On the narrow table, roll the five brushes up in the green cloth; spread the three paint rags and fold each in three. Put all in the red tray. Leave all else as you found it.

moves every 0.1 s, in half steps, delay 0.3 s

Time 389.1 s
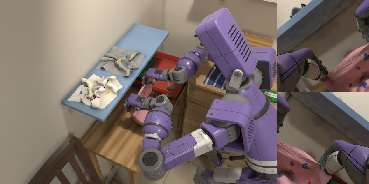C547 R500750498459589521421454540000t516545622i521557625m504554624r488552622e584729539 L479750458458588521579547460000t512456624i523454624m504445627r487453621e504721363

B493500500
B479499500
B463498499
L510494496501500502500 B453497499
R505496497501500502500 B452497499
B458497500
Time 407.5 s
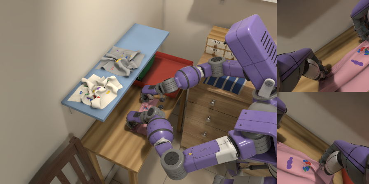C547 R499784497485599508412483545000t516545622i521557625m504554624r488552622e597736513 L481785456485599508588517455000t512455624i523454624m504445627r487453621e525729368

hold
hold
R505498497498500497500e498490504 L505498497500500496500
R510496494498500492500 L510496494498500492500
R515494493496500490500 L510496494495500491500
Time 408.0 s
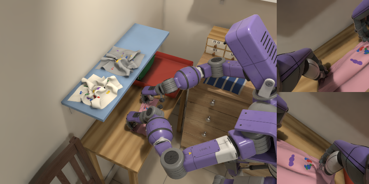C547 R500786496487599506412486545000t516545622i521557625m504554624r488552622e597736512 L482786456487599506588514455000t512455624i523454624m504445627r487453621e525729369

R515496493495500491500 L511496495495500491500
R513498494495500491500 L513498494495500491500
R512500493495500491500 L515500493495500491500
R514500492496500490500 L515500493496500490500
R513500494498500492500 L513500494498500492500
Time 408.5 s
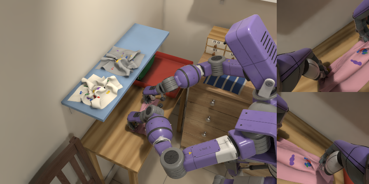C547 R503785495493600504411492546000t516545622i521557625m504554624r488552622e597734513 L484785455493600503589507455000t512455624i523454624m504445627r487453621e525728368

R510500496497500495500 L507500496
L502500499499500498500
hold
hold
L500500500
